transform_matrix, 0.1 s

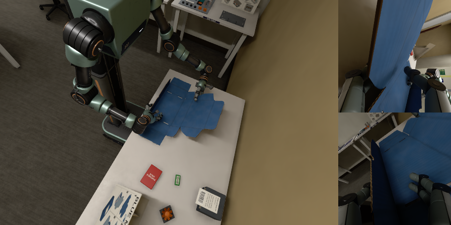R 304 -85 839, 5 84 -54, 86 -31 -40, 63, tips 0 -41 145, 12 40 146, -12 38 146. L 531 101 866, 9 -92 -38, -33 -39 86, 40, tips 0 29 146, 12 -28 147, -12 -28 146. Base. Camera 476 -592 1753, -8 50 -86, 91 38 14
right matrix: 0.504 0.862 0.052 0.304 0.442 -0.309 0.842 -0.085 0.741 -0.402 -0.537 0.839; gripper: 0.063; thumb: 0.000 -0.041 0.145; index: 0.012 0.040 0.146; middle: -0.012 0.038 0.146
left matrix: 0.940 -0.328 0.092 0.531 -0.047 -0.393 -0.918 0.101 0.338 0.859 -0.384 0.866; gripper: 0.040; thumb: 0.000 0.029 0.146; index: 0.012 -0.028 0.147; middle: -0.012 -0.028 0.146
base: 0.000 0.000 0.000

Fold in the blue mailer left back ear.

right matrix: 0.513 0.857 0.035 0.304 0.445 -0.301 0.843 -0.086 0.734 -0.417 -0.536 0.827; gripper: 0.081; thumb: 0.000 -0.039 0.145; index: 0.012 0.041 0.146; middle: -0.012 0.077 0.142
left matrix: 0.919 -0.385 0.089 0.531 -0.064 -0.366 -0.928 0.129 0.390 0.847 -0.361 0.865; thumb: 0.000 0.029 0.145; middle: -0.012 -0.027 0.146
